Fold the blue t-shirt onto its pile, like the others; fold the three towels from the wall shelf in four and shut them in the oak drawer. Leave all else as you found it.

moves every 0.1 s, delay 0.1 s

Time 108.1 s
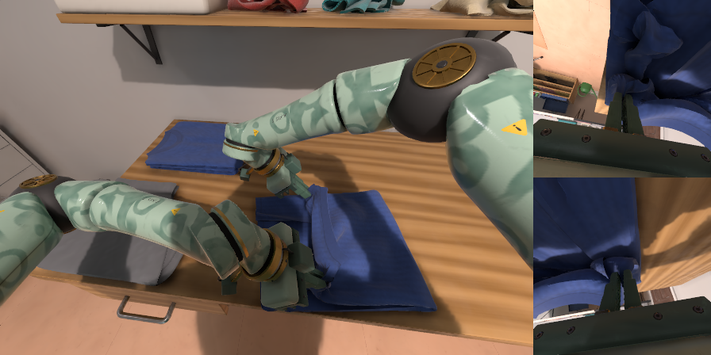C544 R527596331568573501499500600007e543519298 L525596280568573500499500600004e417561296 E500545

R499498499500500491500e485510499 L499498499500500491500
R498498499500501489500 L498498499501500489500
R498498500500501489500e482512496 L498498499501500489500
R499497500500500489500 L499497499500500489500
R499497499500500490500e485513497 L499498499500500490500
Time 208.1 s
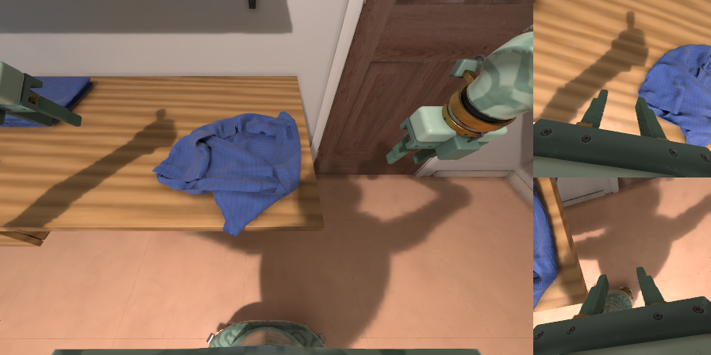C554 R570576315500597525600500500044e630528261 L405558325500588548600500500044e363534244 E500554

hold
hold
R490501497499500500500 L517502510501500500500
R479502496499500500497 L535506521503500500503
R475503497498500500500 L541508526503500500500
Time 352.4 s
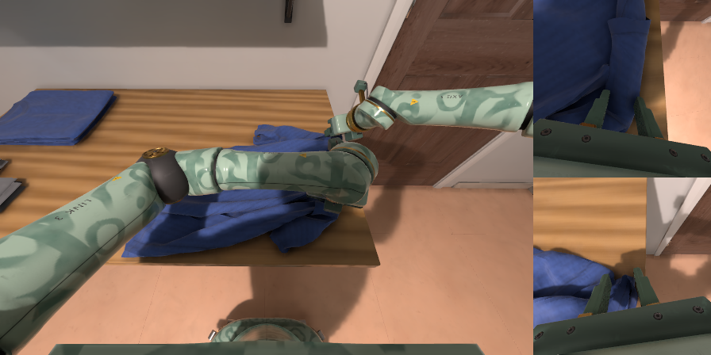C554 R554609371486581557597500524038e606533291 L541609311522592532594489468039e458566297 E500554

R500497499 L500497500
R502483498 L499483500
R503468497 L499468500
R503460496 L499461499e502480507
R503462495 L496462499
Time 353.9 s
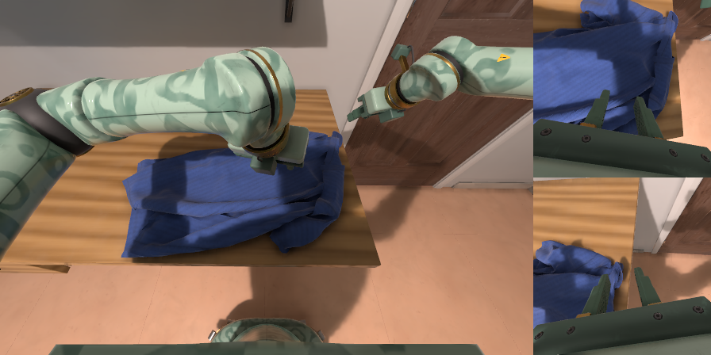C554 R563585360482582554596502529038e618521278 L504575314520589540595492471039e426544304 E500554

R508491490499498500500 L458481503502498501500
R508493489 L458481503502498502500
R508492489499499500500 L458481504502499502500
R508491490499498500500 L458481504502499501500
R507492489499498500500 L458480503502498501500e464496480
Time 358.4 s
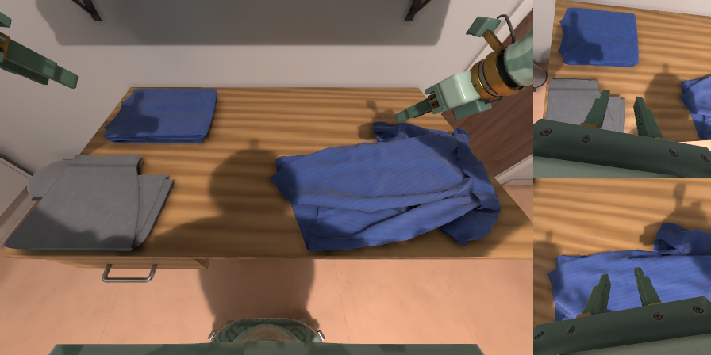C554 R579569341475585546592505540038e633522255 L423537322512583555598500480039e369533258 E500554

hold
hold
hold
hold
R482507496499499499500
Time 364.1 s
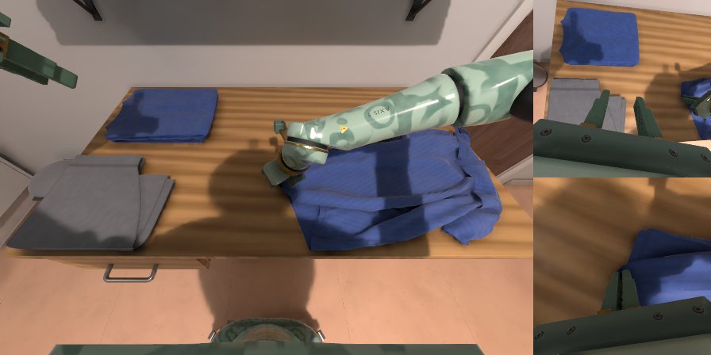C554 R508612326481594529583500555004e582528302 L423537322511583555598500480039e368533258 E500554

R503502502
hold
R502502501
R502498501
R502482503
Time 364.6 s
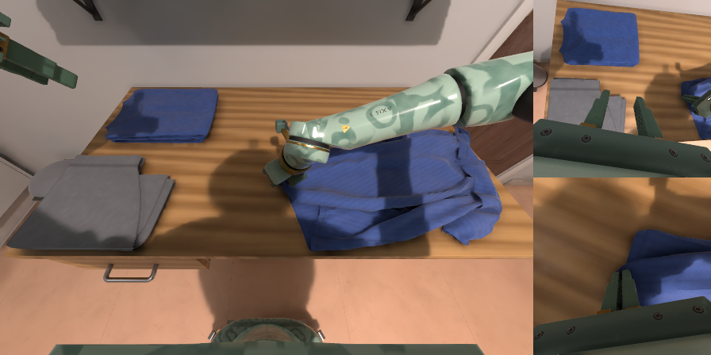C554 R508612327481594529583500555004e583528302 L423537322511583555598500480039e368533258 E500554

R501467505
R500473503500500500495
hold
R500499500
hold
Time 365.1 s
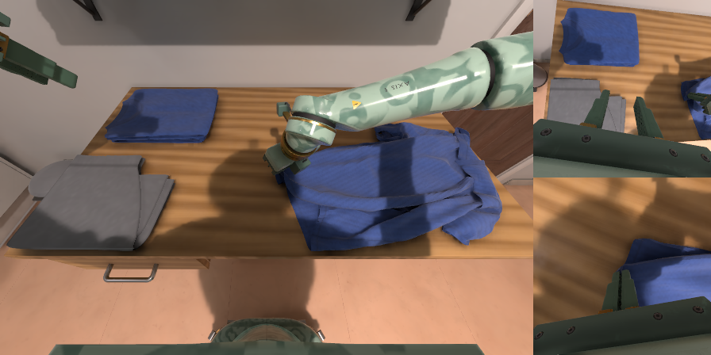C554 R509602329481594529583500555002e585522300 L423537322511583555598500480039e368533258 E500554

hold
hold
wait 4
R500494506501502500500 L515506495498500499500
R501489512502503501500 L531513490496501498500
R501487514502503502500e500492498 L537516488495501498500
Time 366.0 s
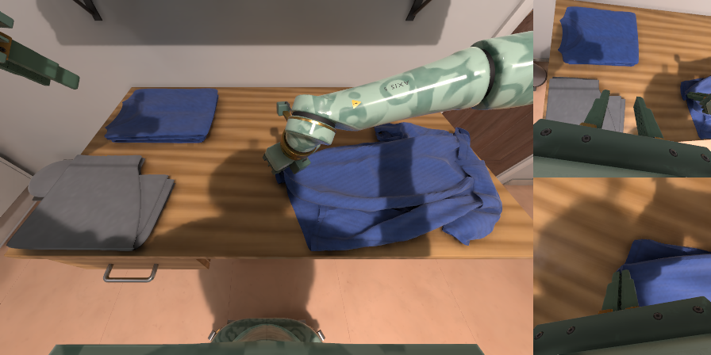C554 R509601330481594530584500554002e585522300 L426538321512583554598499480039e369533259 E500554

R501486515503503502500 L537516488495501498500
R500486514503504501500 L537515488495501497500
R501487514502504501500 L537516488495501497500
R501487514502503501500 L536515488495501497500
R501486514503503502500 L536515488495501497500
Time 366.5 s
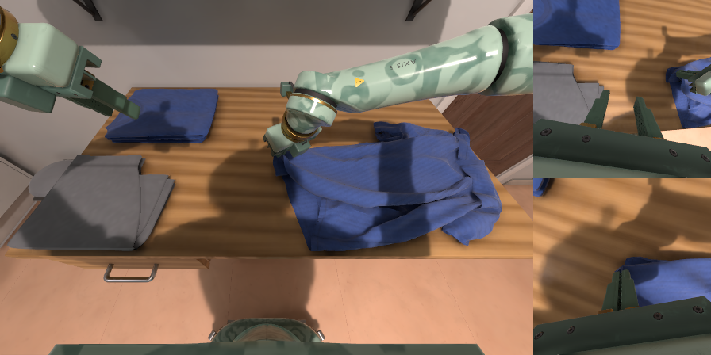C554 R509595338481592534587500549002e584518299 L446547315516587546597493478039e375532271 E500554

R500487514503504502500 L536515488495501498500
R501488516503504501500 L537516488495501498500
R501494519503504501500 L537519488495500500500
R501501524504504502500 L536521488496500502500
R501505526505504502500 L535522488497500502500
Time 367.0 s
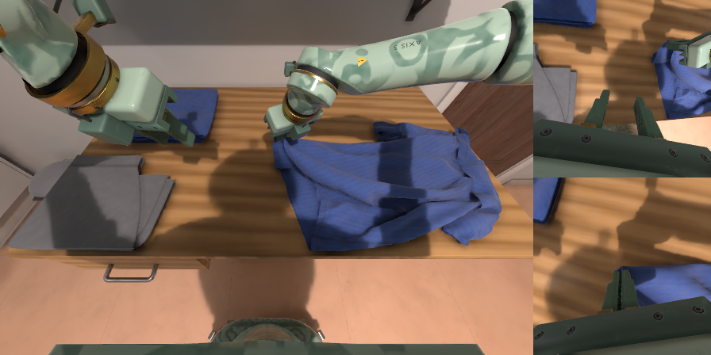C554 R509589347481590540590500543002e584517299 L466557309519591538597488478039e388531285 E500554

R502505527505504502500 L535522488498500502500
R501504526505503502500 L535522487498500503500
R502504526505503502500 L536522488497500503500
R502505526505504502500 L536522488497500503500e543506520
R501505526505504501500 L536523488497500503500
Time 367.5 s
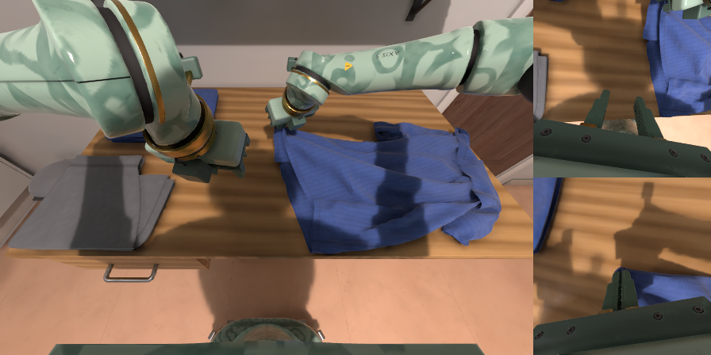C554 R510592361481585549593500537002e581523301 L485569303514593533598493479039e408530299 E500554

R501504526505504501500 L536522488497500502500
R502503526505504502500 L535522487497500502500
R502504526505504502500 L535522487498500503500
R502505526505504502500e488509503 L536522488498500503500e544513504
R501505526505504502500 L536522489497500502500
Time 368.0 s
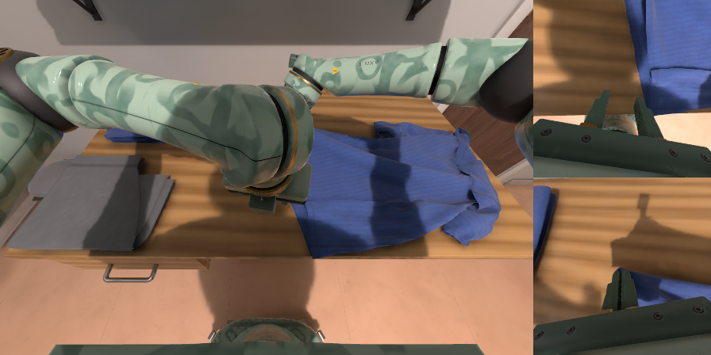C554 R511595376483580557596500529002e576529303 L505582296508596528598498480039e433534305 E500554

R501503524505504501500 L533521489497500502500
R501502515 L521512493
L507504497
hold
hold
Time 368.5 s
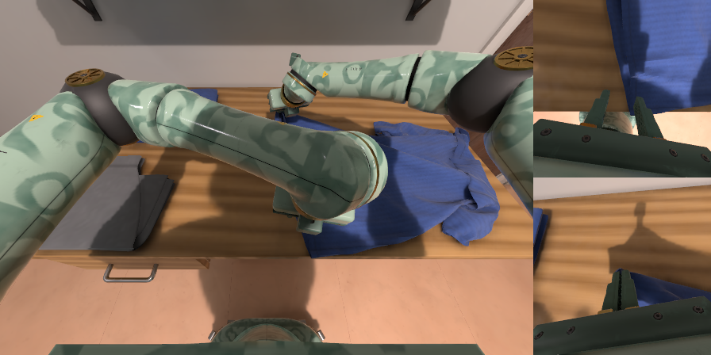C554 R512597386484577562597500525002e571533304 L518590292504597525598501480039e449539305 E500554

hold
hold
hold
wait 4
L501501498500499500500
L506510493499496500500
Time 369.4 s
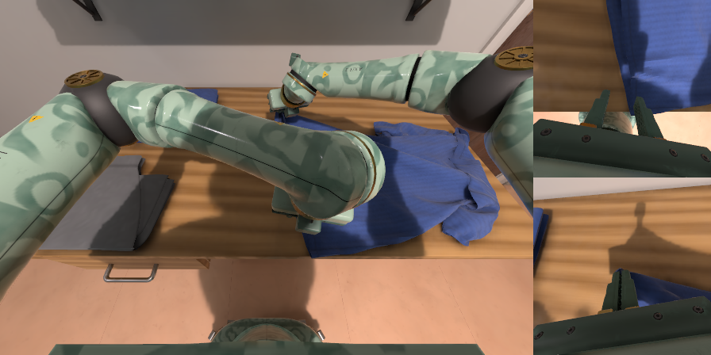C554 R512597386484577562597500525002e571533304 L518590292505597525598500480039e448539305 E500554

L512521487498493500503
L514526483498492501500
L514526483498491500500
L515526483498491500500e521518493
L514524485498492500500
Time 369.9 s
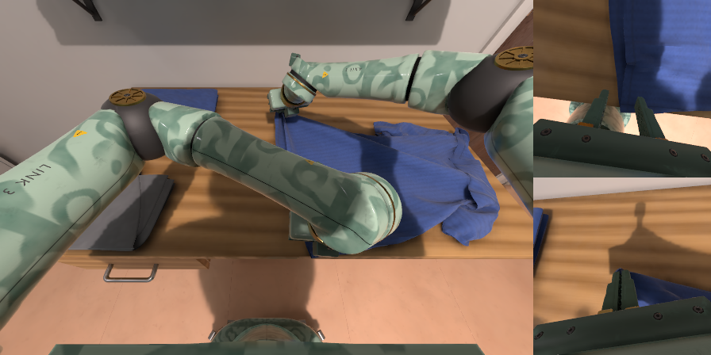C554 R512597386484577562597500525002e571533304 L525603285501598521600500495042e457544303 E500554

L508514490
L502504496
hold
hold
L500503499
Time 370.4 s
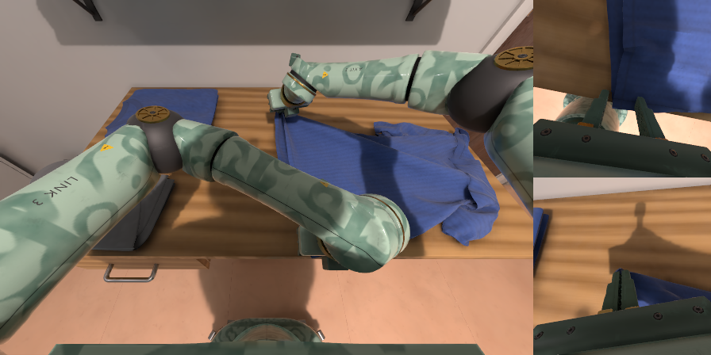C554 R512597386484577562597500525002e571533304 L528608282500598520600500500042e463549301 E500554

L500508499500499500500
L500510500
L500508500
L500505500
hold
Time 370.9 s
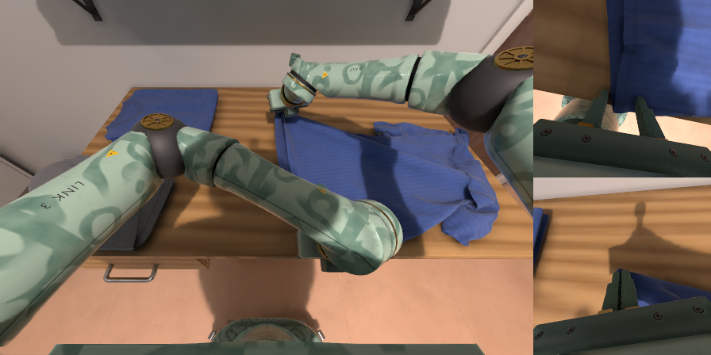C554 R512597386484577562597500525002e571533305 L528612282500598520600500501042e463552301 E500554

hold
hold
hold
L500501500500500500490
L501501500500500500490
L502501500500500501495
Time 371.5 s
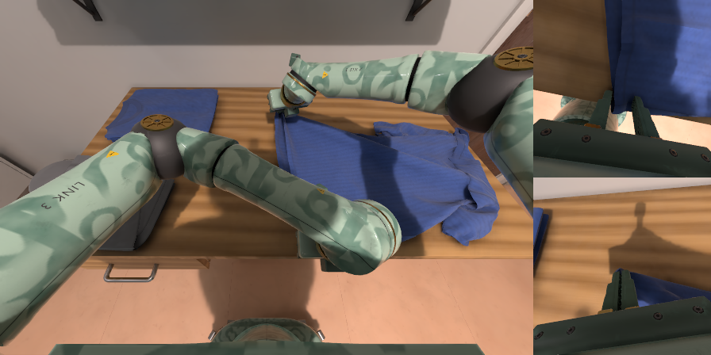C554 R512597386484577562597500525002e571533305 L528612282501598520600499501031e462552301 E500554

L502501500500500501490
L502501500
L502501500500500500490
L502501500500501500490
L502501499500501501496
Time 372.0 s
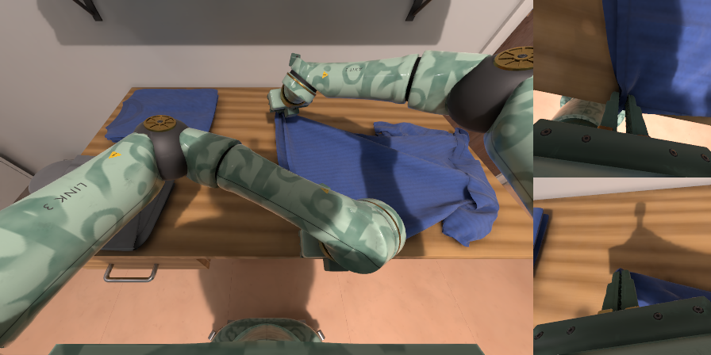C554 R512597386484577562597500525002e571533305 L529612282500598519600500501011e463552300 E500554

L503501499
hold
L502501500
L502501500501500500495
L502501500
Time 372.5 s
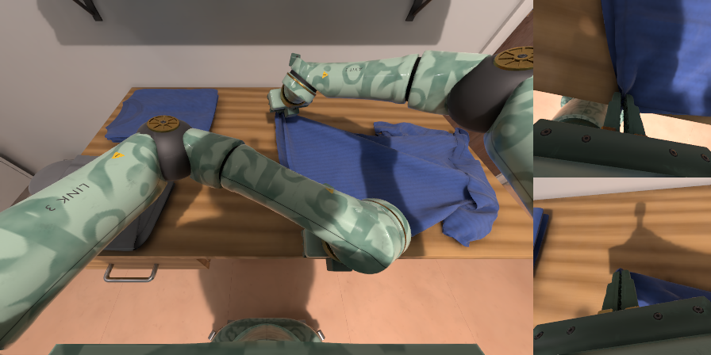C554 R512597386484577562597500525002e571533304 L531612282500598520600500500003e465552300 E500554

L501498500500500500500
L500481504
L500465507
L500472504
Le499496501
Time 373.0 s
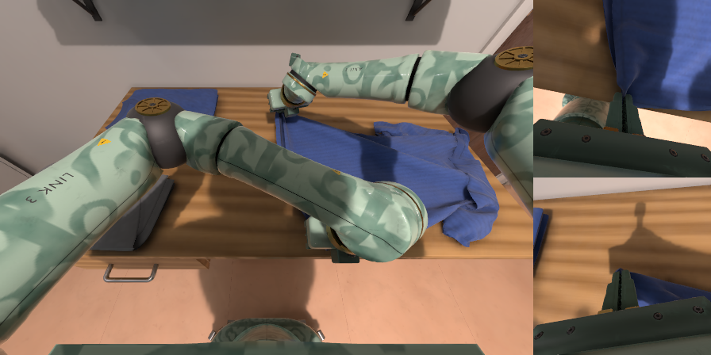C554 R512597386484577562597500525002e571533304 L531602284500598520600500500003e465546301 E500554

hold
hold
hold
hold
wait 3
R506484497502501501500 L499483504500502499500
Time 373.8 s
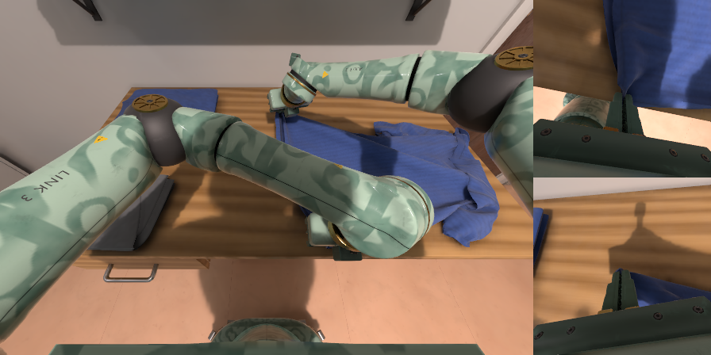C554 R512597386484577562597500525002e571533304 L531602284500598520600500500003e465545301 E500554

R513468495504501501500 L499467508499504498500
R516461494504501501500 L499460509499505498500
R516462494503501501500 L499461510499506498500
R516463494503502501500 L498461510499506497500e489483503
R516463494504502501500 L498461510499505497500e490483502
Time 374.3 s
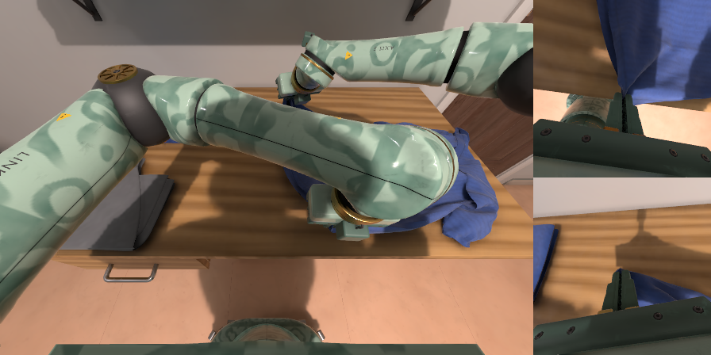C554 R518582384484573567597500523002e580524302 L530586288505598518600497493003e460536303 E500554

R516463494504501501500 L499462509500505498500e492481501
R516462494504501501500 L499461510500505498500e493481500
R516462493504502501500 L499461510499505498500
R514465494504501501500 L499464508499505498500
R509479496502501500500e507489493 L499478505
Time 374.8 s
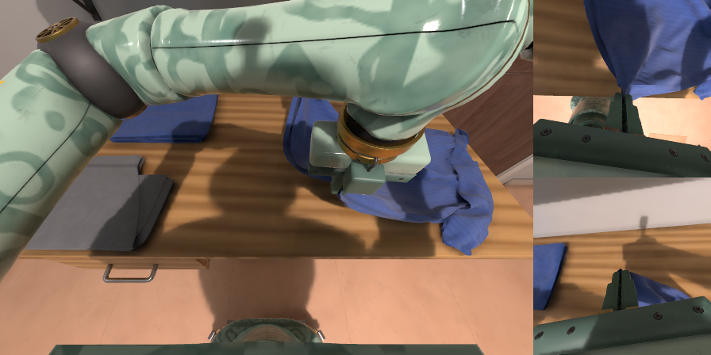C554 R527562380485567572598500521002e591514295 L530564293511598516598492483003e455525303 E500554

R503492499e502493496 L500492502500501499500
R500499500
hold
hold
hold
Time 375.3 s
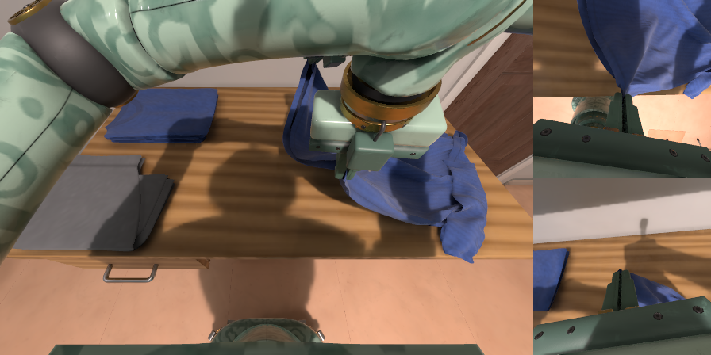C554 R529557380485566574598500520002e593511293 L530559295513598515598490480003e454523303 E500554

hold
L500500498
L500500498
hold
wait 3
B500499500
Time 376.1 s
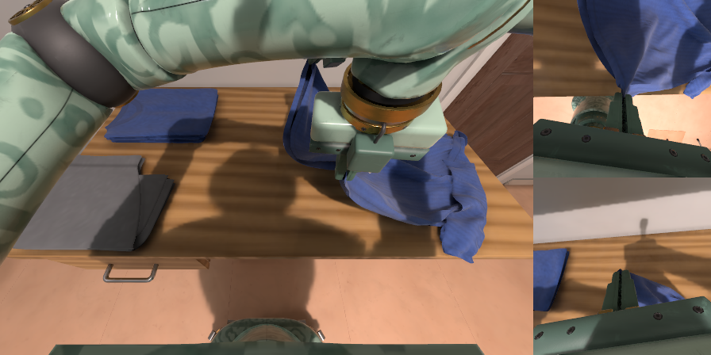C554 R529556380485566574598500520002e593511293 L530559294513598515598490480003e455523303 E500554

B500496500
B500491500
B500487500
B500482500
B500478500
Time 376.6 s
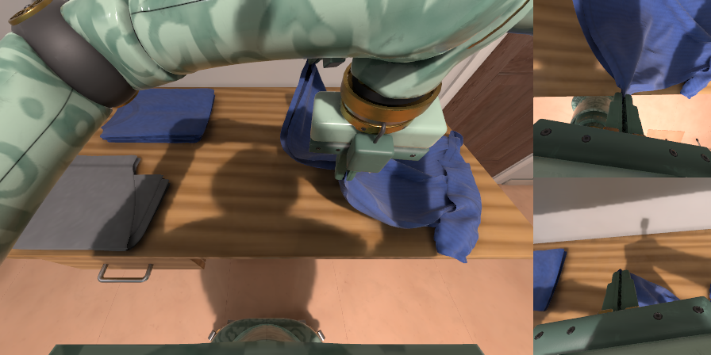C554 R529557380485566574598500520002e592511293 L530559294513598515598490480003e454523303 E500554

B500474501
B500470501
B500465500
B500462500
B500458501
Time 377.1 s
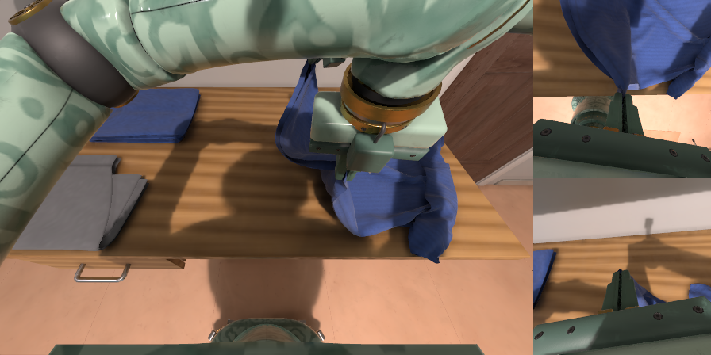C554 R529556380485566574598500520002e591511293 L530559294513598515598490480003e453523303 E500554

B500455501
B500451501
B500448500
B500445500
B501443501
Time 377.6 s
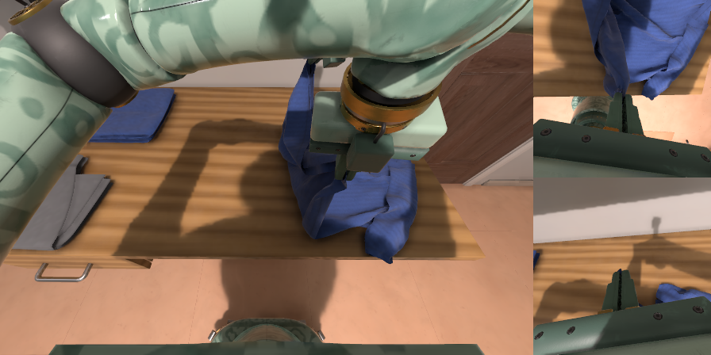C554 R529556380485566574598500520002e590511293 L530559294513598515598490480003e452523303 E500554

B501441501
B500439501
B500437501
B500436501
B500436500
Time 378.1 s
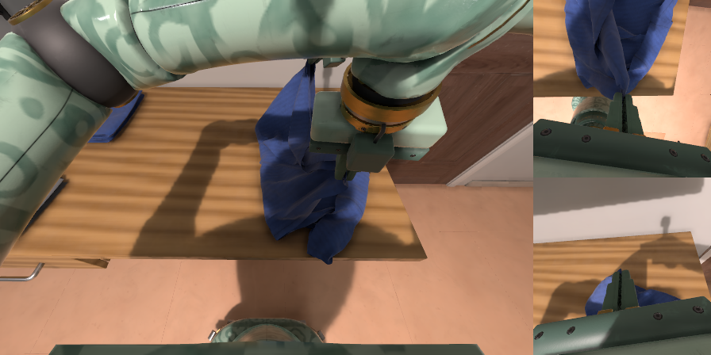C554 R529556380485566574598500520002e589511293 L530559294513598515598490480003e451523303 E500554

B500435501
B500434501
B500434501
B500434501
B500434501
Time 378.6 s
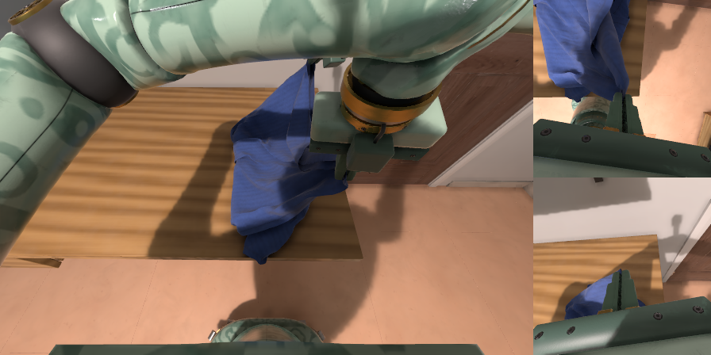C554 R529556380485566574598500520002e589511293 L530559294513598515598490480003e451523303 E500554

B500435500
B500437500
B501438501
B501441501
B500443501
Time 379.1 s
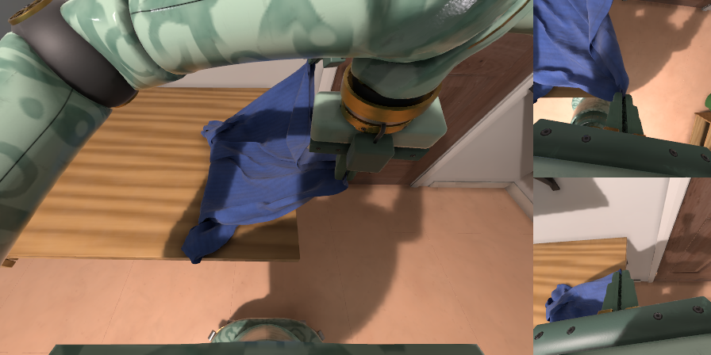C554 R529556380485566574598500520002e590511293 L530559294513598515598490480003e451523303 E500554

B500444501
B500446501
B500450500
B500453500
B500457501
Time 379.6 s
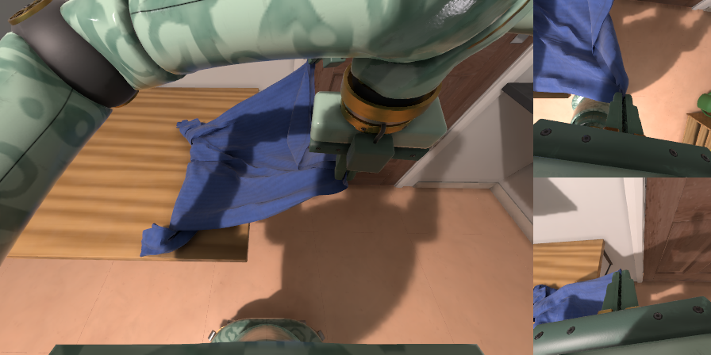C554 R529557380485566574598500520002e590511293 L530559294513598515598490480003e452523303 E500554

B500460501
B500464500
B500468500
B500472500
B500476500
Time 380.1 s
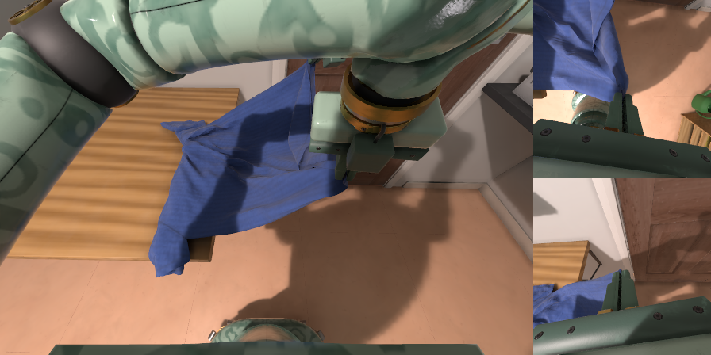C554 R529557380485566574598500520002e591511293 L530559294513598515598490480003e453523303 E500554

B500480500
B500484501
B500489501
B500494500
hold
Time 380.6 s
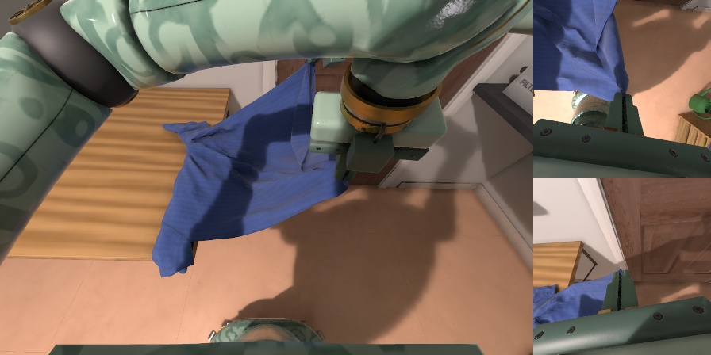C554 R529557380485566574598500520002e592511293 L530559294513598515598490480003e454523303 E500554

hold
hold
hold
hold
hold
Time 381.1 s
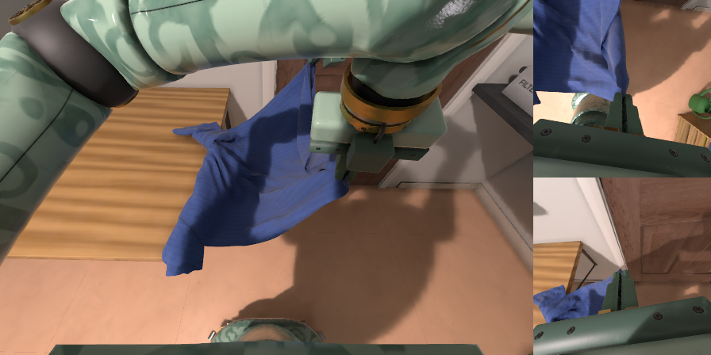C554 R529557380485566574598500520002e593511293 L530559294513598515598490480003e455523303 E500554

hold
hold
hold
hold
hold
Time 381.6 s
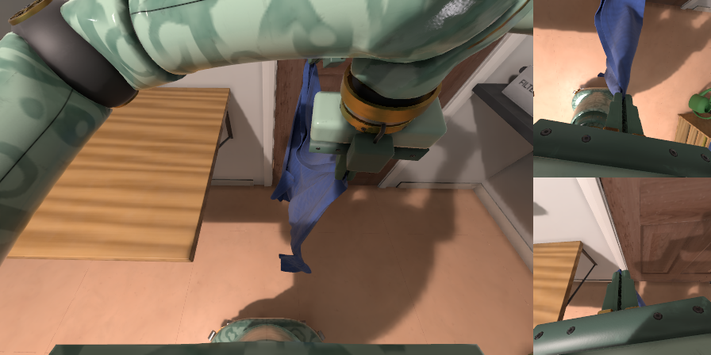C554 R529557380485566574598500520002e593511293 L530559294513598515598490480003e455523303 E500554

hold
hold
hold
hold
hold
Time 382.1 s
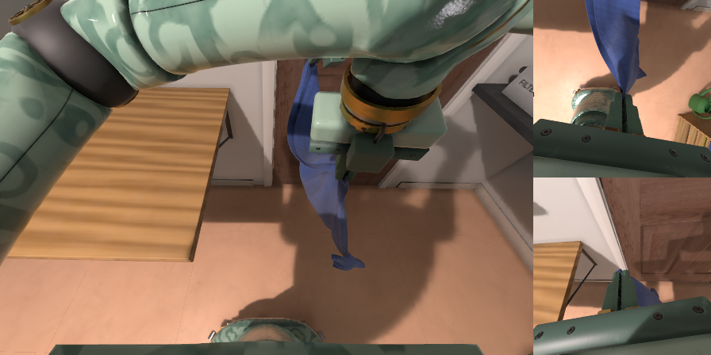C554 R529557380485566574598500520002e593511293 L530559294513598515598490480003e455523303 E500554

hold
hold
hold
hold
hold
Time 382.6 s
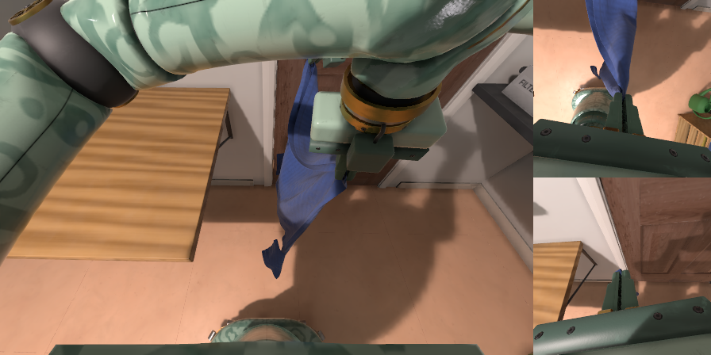C554 R529557380485566574598500520002e593511293 L530559294513598515598490480003e455523303 E500554

hold
hold
hold
hold
hold
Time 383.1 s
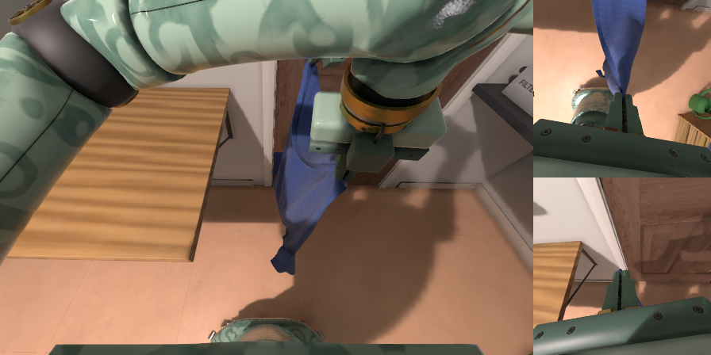C554 R529557380485566574598500520002e593511293 L530559294513598515598490480003e455523303 E500554

hold
hold
hold
hold
hold
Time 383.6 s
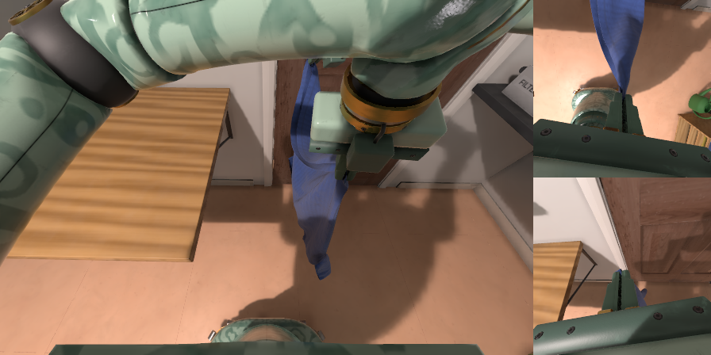C554 R529557380485566574598500520002e593511293 L530559294513598515598490480003e455523303 E500554

hold
hold
hold
hold
hold
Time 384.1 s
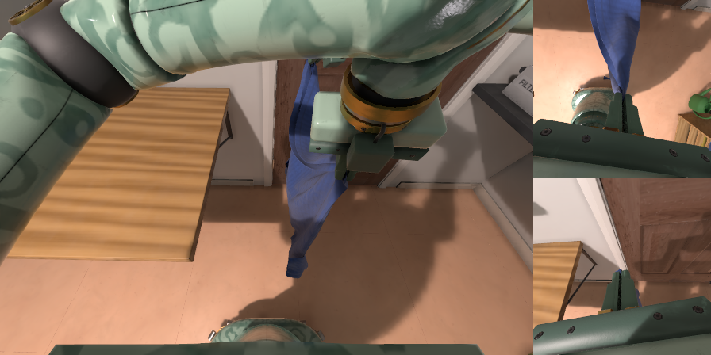C554 R529557380485566574598500520002e593511293 L530559294513598515598490480003e455523303 E500554

hold
hold
hold
hold
hold
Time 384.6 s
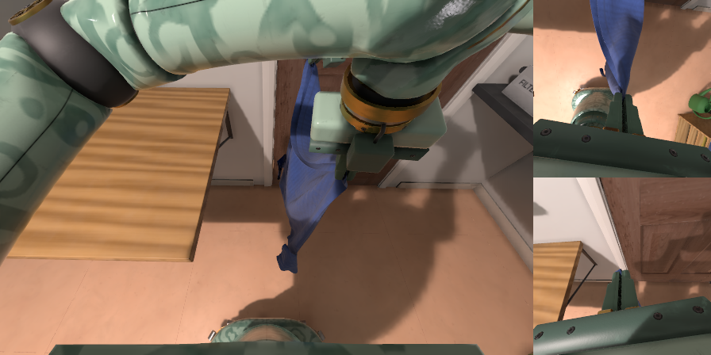C554 R529557380485566574598500520002e593511293 L530559294513598515598490480003e455523303 E500554

hold
hold
hold
hold
hold
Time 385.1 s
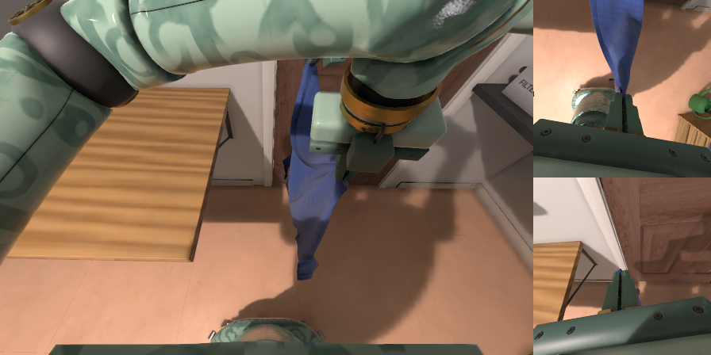C554 R529557380485566574598500520002e593511293 L530559294513598515598490480003e455523303 E500554

hold
hold
hold
R500501500 L500501499
R500511505501501500500 L500510496500499500500
